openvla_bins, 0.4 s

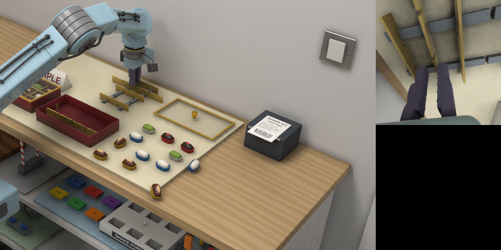R -170 -138 1914, -8 84 54, -58 40 -71, 14. Camera 1850, 8 -84 -54

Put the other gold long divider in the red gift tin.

128 137 136 128 128 128 50
